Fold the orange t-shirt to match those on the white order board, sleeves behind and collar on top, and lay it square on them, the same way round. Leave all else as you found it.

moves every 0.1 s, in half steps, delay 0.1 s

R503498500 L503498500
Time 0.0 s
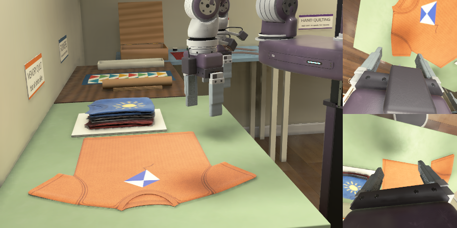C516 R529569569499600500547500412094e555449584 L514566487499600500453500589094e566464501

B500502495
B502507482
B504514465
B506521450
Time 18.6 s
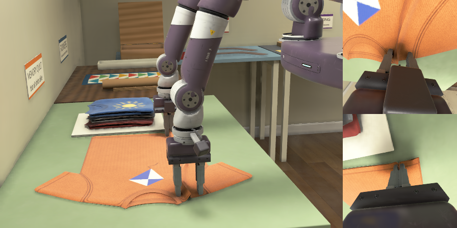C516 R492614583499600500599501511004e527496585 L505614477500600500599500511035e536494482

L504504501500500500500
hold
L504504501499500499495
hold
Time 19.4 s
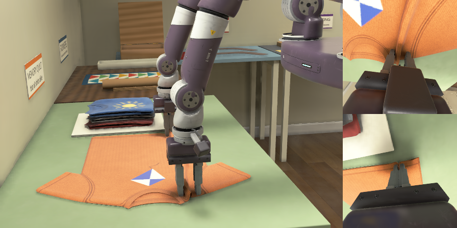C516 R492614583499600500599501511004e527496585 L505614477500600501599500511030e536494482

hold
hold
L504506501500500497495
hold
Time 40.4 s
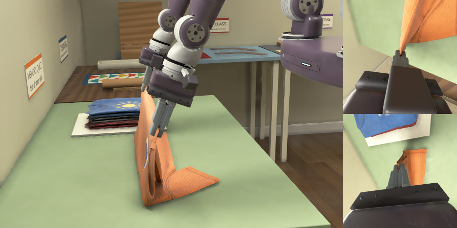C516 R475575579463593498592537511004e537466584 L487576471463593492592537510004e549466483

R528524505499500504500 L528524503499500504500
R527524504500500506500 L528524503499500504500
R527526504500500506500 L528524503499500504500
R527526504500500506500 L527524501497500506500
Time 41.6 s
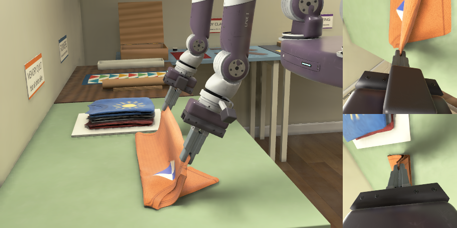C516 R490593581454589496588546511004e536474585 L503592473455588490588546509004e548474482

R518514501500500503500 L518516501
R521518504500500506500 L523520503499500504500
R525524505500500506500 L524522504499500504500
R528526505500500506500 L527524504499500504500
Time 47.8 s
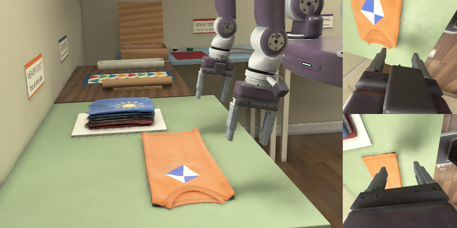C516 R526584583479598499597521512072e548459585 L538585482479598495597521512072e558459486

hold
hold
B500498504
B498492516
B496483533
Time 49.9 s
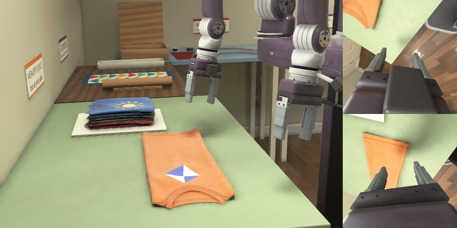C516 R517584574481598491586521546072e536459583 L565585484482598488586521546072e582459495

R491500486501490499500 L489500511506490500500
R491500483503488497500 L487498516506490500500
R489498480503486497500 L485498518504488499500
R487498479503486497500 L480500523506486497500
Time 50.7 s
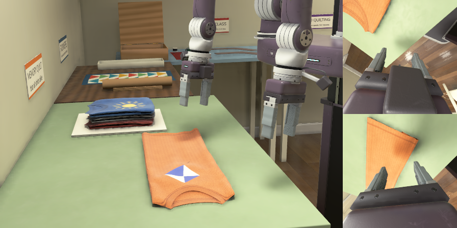C516 R512585566487599492577515562072e534460579 L558585491486599493577515562072e578460500

R487500479503486497500 L483500520504486499500
R487502482503486497500 L480500520504486499500
R487504479503484497500e493504493 L478500520506484497500e476502510
R486504475501484496500e500508494 L478502523506484497500e468502507
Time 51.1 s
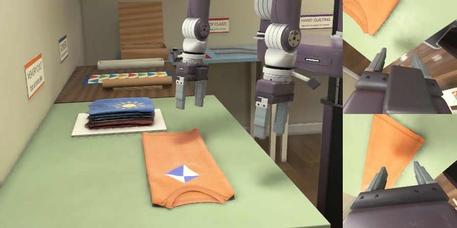C516 R508585562489599494570512571072e532461575 L554585495488599495570512571072e575461503

R487504476501484496500 L478500520503484497500
R487504476503484497500 L479502521503484497500
R489504477503484497500 L480504523504484496500
R484504473503482497500 L476504524503484494500
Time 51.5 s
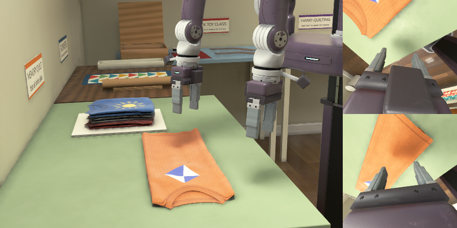C516 R505586556493600495561508579072e531464573 L549586499491600497561507579072e569461505

R480506469503480497500 L470506527501480496500
R477510466504476496500 L469508528501476496500
R477512466504476496500 L469512531503476494500
R479512465504476496500 L469512531503476494500
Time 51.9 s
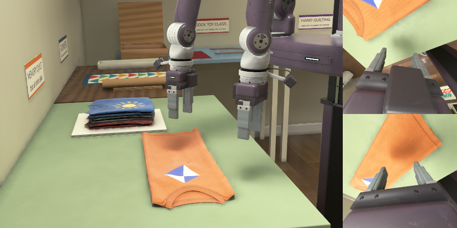C516 R502588551496600497551505586072e529468570 L544588504495600498551504586072e565464510

R479514465501476496500 L469514531503476494500
R477516463501476496500 L469516531501476496500
R476516465500476500500 L468518530501476499500
R476518465499476501500 L468520530501476501500
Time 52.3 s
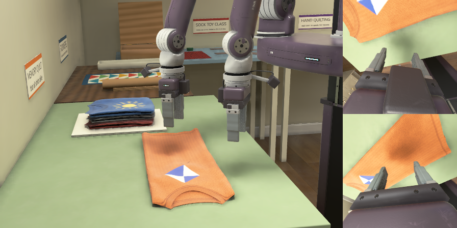C516 R496591543501600500533500594072e526475565 L537591511500600499533500594072e561469514

R477520463499476501500 L468520530501476501500
R477522463499476501500 L468522530500476500500
R476524465499476501500 L468524530499476501500
R477526466499478501500 L469524528500478503500
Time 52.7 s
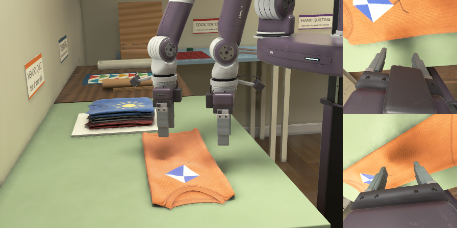C516 R491595536500600500518500598072e525483561 L530595516500600500518500598072e557475519

R479526468500480500500 L470524527501478501500
R480524469499480501500 L473524524501480501500
R483522472499482501500 L476522521499482501500
R487520476499484501500 L482520519499486501500
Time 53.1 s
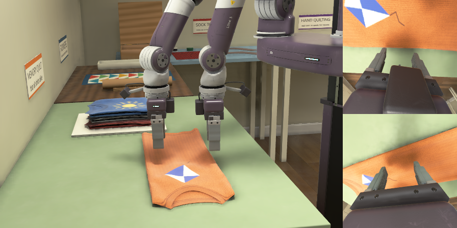C516 R486601528501600500501500600072e523493558 L523601523501600500500500600072e553481523

R489518480499488501500 L483516517501488501500
R490514485499490501500 L487514513501490501500
R493510487499492501500 L490510510501492501500
R496506493499494501500 L493506507500494500500
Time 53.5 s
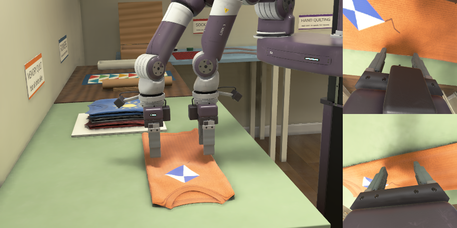C516 R483606524500600500491500600072e522501556 L519605526500600500491500600072e551486525

R500502497 L499502504
hold
hold
hold
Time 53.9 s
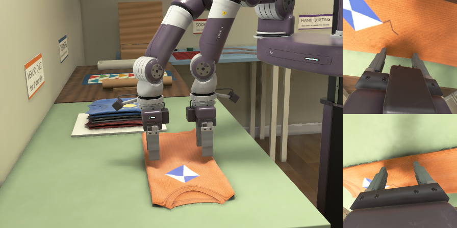C516 R482607523500600499488501599072e522502556 L518607527501600500488500599072e551488526

hold
hold
R501498499 L501498499
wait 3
L503504500
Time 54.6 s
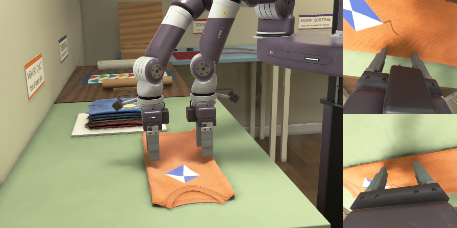C516 R482607522500600499488501599072e522503556 L518607527500600500488500599072e551488526

L503512500
L501520501
L501522501500500503500
L503522503
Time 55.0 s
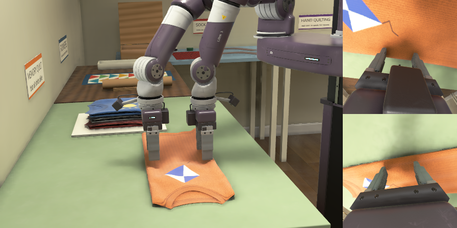C516 R482607522500600499488501599072e522503556 L518609527501600500488500599072e550490526

L503520503
L501516501
L503510500
hold
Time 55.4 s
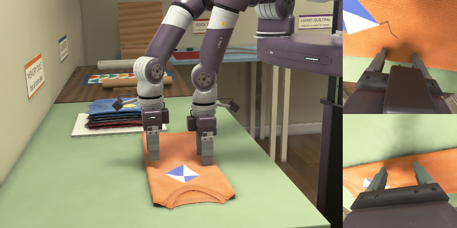C516 R482607522500600499488501599072e522502556 L518613527499600500488500599072e549494526

hold
hold
L503504500
hold
hold
L503502500
hold
L503504500
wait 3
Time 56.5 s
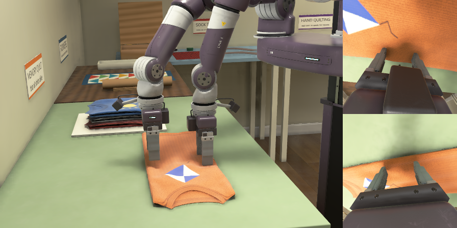C516 R482607522500600499488501599072e522503556 L518613527499600500488500599072e549494526

hold
R501500501
R501508501
R501516501
R501522501501500499500
R500524503
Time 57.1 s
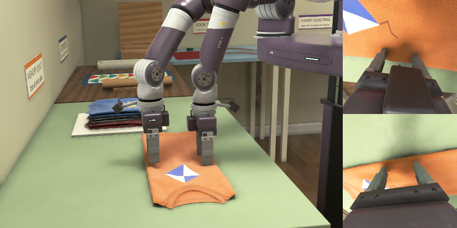C516 R482608523500600499488501599072e522504556 L518613527499600500488500599072e549494526

R499524501
R499520501
R501514501
R501510501
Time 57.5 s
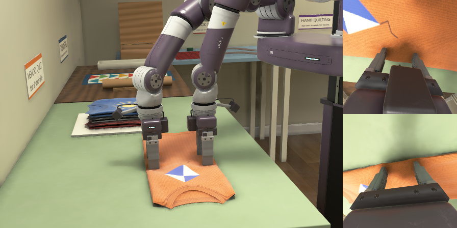C516 R482613523501600500488500599072e521509556 L518613527499600500488500599072e549494526

R501508501
R501506501
hold
hold
R501504501
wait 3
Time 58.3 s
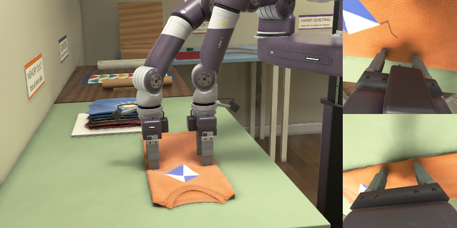C516 R482613523501600500488500599072e521510556 L518613527499600500488500599072e549494526

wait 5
R501504501501500501493 L503504500500500500493
hold
hold
hold
R503506503500500500495 L503504500500500500496
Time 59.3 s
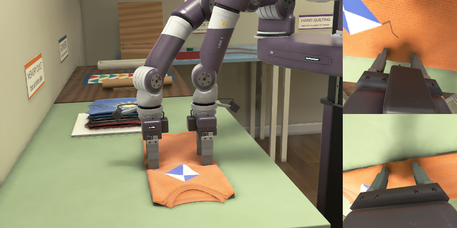C516 R481613523500600500488500599065e521510556 L518613527499600500488500599065e549494526

hold
R503504503500500500495 L503504500500500500494
hold
R503506503501500499495 L503504500500500500495
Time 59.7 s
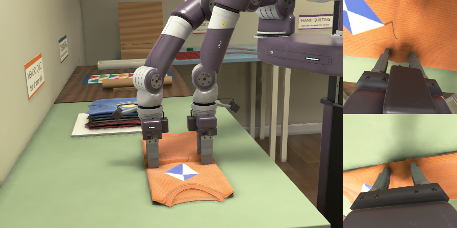C516 R481613523500600500488500599056e521509556 L518613527499600500488500599055e549494526

hold
R504504501500500500494 L503504500500500500494
hold
R504506501500500500495 L503506500500500500496
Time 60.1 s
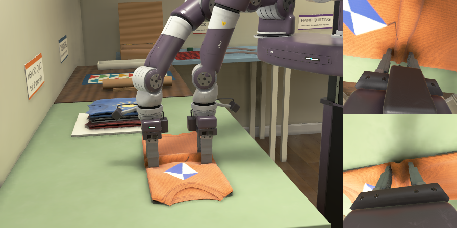C516 R481613523500600500488500599046e521509556 L518613527499600500488500599045e549494526

L503504500
R503506503501500499495 L503504500500500500494
hold
R501504501500500500494 L503504500501500499495
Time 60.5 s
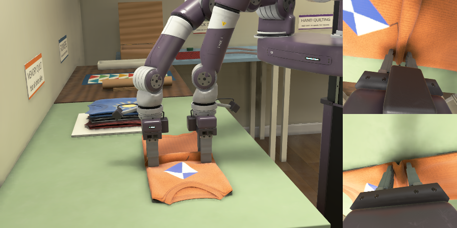C516 R481613523500600500488500599037e521510556 L518613527499600500488500599036e549494526

hold
R504506501500500500495 L503504500500500500494
hold
R504504501500500500494 L504506501500500500495
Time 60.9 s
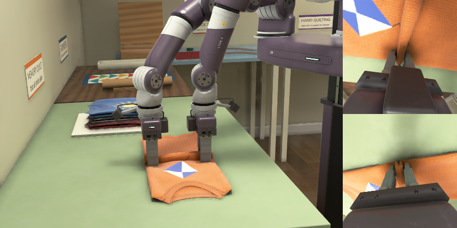C516 R481613523500600500488500599026e521510556 L518613527499600500488500599026e549494526

L503504500
R503506503501500499495 L503504500500500500494
hold
R503506503500500500493 L504504501500500500494
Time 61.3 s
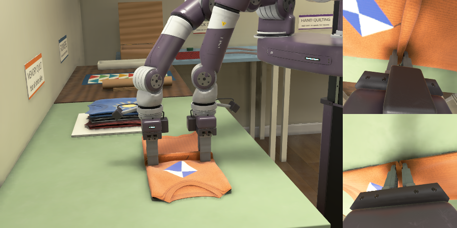C516 R481613523500600500488500599017e521510556 L518613527499600500488500599016e549494526

hold
R504504501500500500494 L503506500500500500494
R504506501500500500494 L503504500500500500494
hold
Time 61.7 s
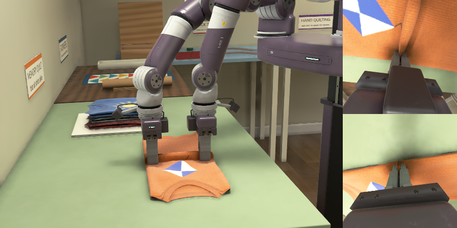C516 R481613523500600500488500599009e521509556 L518613527499600500488500599007e549494526

hold
R501504501
L503506500
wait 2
R504498501 L503498500
R504492501 L503490500
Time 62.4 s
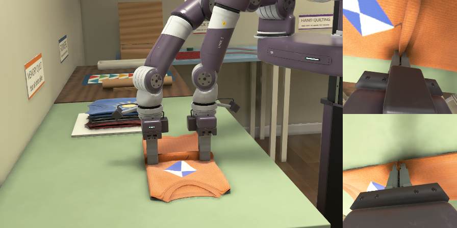C516 R481613523500600500488500599009e521509556 L518613527499600500488500599007e549494526

R501482501 L503482500
R501470501 L503472500
R503460500 L503462500
R503456500 L504456501
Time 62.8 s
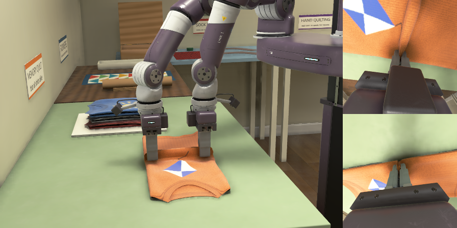C516 R481609523500600500488500599009e521506556 L518609527499600500488500599007e550490526

R503454500 L503454500
R501454501 L503454500
R500454500 L501454499
R500454500 L503454500
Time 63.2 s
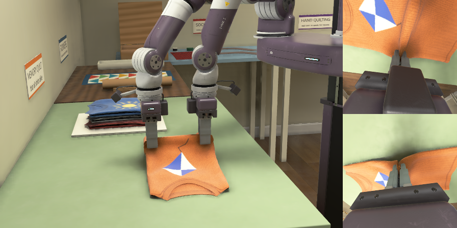C516 R481600523500600500488500599009e522498557 L518600527499600500488500599007e553483526

R503454500 L501456501
R503454500 L501454501
R503454500 L503454500
R501454501 L501454499
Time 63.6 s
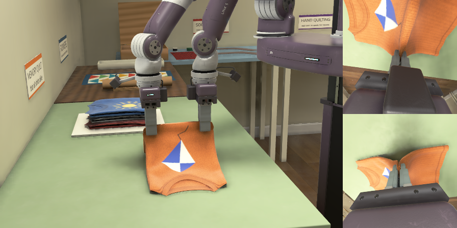C516 R481591523500600500488500599009e523491558 L518590527499600500488500599007e556475526

R501456501 L503454500
R501456499 L501456501
R503460500 L501460501
R503466500 L503468500
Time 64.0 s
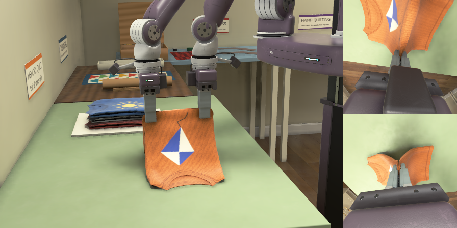C516 R481581523500600500488500599009e525484559 L518581527499600500488500599007e560468526

R500474500 L503474500
R500480500 L503482500
L501488501
R503494500
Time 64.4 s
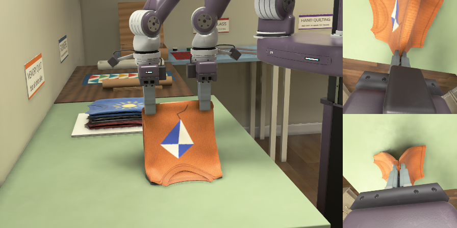C516 R481577523500600500488500599009e526481560 L518577527499600500488500599007e562465526

hold
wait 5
R501492501e499498499 L503492500e496496499
R501480501e499488499 L503480500e496486499
R503468500e497474497 L503468500500500500500e496472499
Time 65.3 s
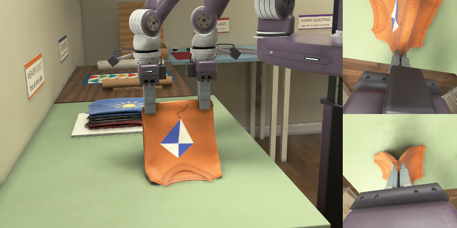C516 R481576523500600500488500599009e526480560 L518576527499600500488500599007e562464526

R503456500e497462497 L503458500e496462499
R503446500e499454499 L503446500e499454499
R503438503e500448500 L503438500e504448499
R504444501e500454500 L503444500e501452499
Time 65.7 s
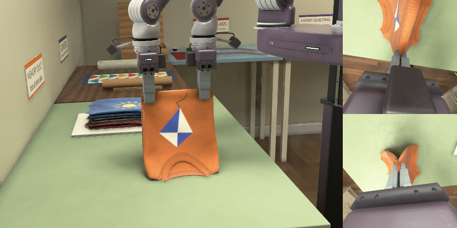C516 R481568523500600500488500599009e526472560 L518568527499600500488500599007e562456526

R503448500e499458499 L503448500e499456499
R503456500e497462497 L503456500e496460499
R501454501e497460497 L501454501e497458500
R501454501e497458497 L501454501e497458500
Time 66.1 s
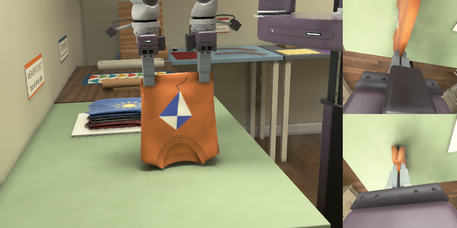C516 R481557523500600500488500599009e526462560 L518557527499600500488500599007e563446526

R503454500e497460497 L503454500e499458499
R503454500e499460499 L503454500e499458499
R503450500e499460499 L503452500e499458499
R501452501e499460499 L503454500e499458499
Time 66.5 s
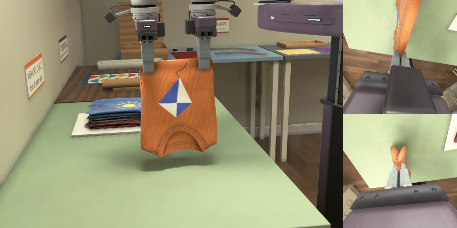C516 R481548523500600500488500599009e526452560 L518548527499600500488500599007e563436526

R503458500e497464497 L504458501e496462499
R503458500e497462497 L503458500e496460499
R503462500e496464496 L503462500e493464499
R501472501e496474496 L503472500e493474499
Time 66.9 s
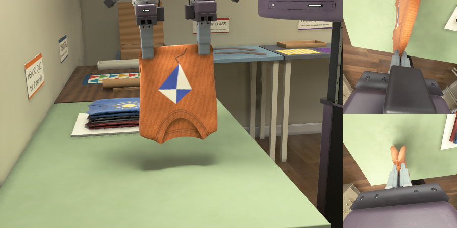C516 R481539523500600500488500599009e526443560 L518539527499600500488500599007e563427526

R501486501 Le494488500
hold
hold
hold
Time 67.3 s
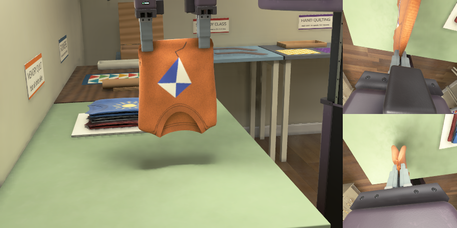C516 R481536523500600500488500599009e526440560 L518536527499600500488500599007e562424526

hold
R504496501
hold
hold
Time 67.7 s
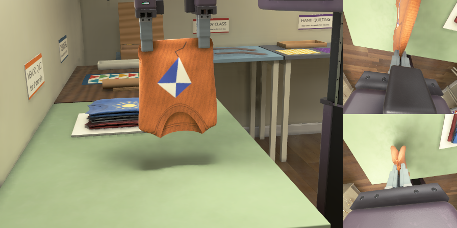C516 R481536523500600500488500599009e526439560 L518535527499600500488500599007e562424526

hold
hold
hold
hold
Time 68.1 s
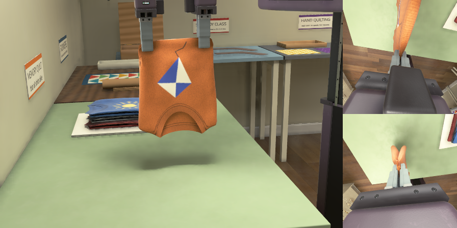C516 R481536523500600500488500599009e526439560 L518535527499600500488500599007e562424526

hold
B499494496
B497484487
R501498504500500500500 B495471477
B492460468
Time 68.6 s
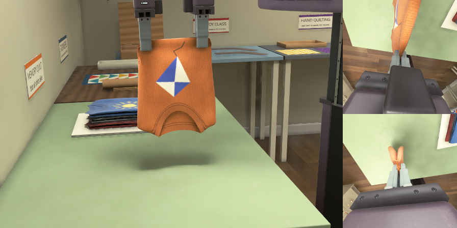C516 R479536528500600501490499600009e525439564 L516535532499600501491499600007e560424529

B490450461
B488444455
B487438451
R504496499 B486436449
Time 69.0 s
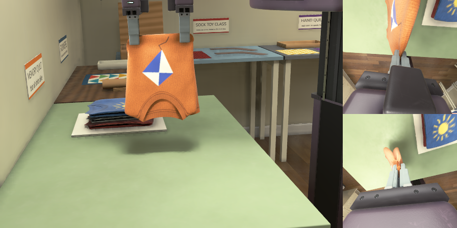C516 R469536568500600500502500600009e519439593 L505535567499600500502500600007e551424555

B486435448
B486437449
B488442453
B489447458
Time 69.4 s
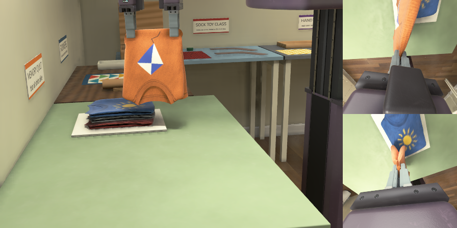C516 R463536610500600500515500599009e516439633 L500535604499600500515500599007e542423591

B491456465
B493466473
B496478482
B498489491
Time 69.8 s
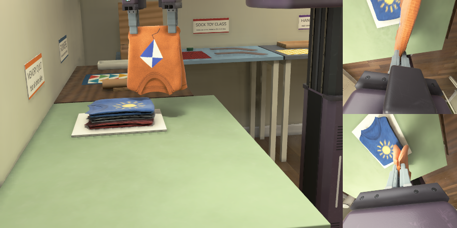C516 R463536645500600500525500597008e518439662 L499535636499600500525500597007e539423617

hold
hold
hold
R504498504500502500500
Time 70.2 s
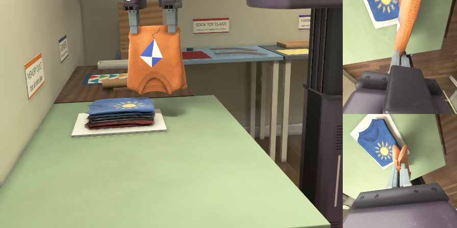C516 R463536648500600500526500596008e518440666 L499535638499600500527500596007e539423621

hold
hold
hold
hold
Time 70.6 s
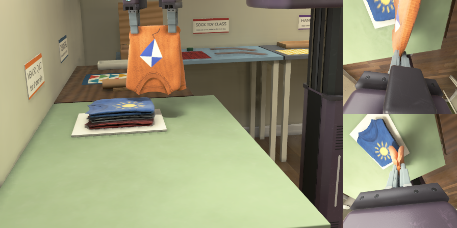C516 R463536649500600500527500596008e519439666 L499535640499600500527500596007e539423621

hold
hold
hold
hold
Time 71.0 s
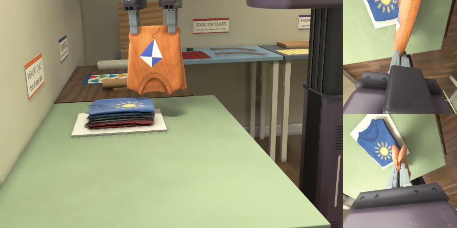C516 R463536649500600500527500596008e518439666 L499535639499600500527500596007e539424621

hold
hold
hold
hold
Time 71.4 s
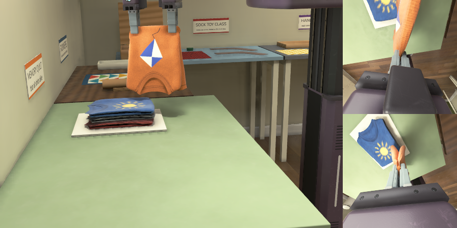C516 R463536649500600500527500596008e518439666 L499535639499600500527500596007e539424621

hold
hold
hold
hold
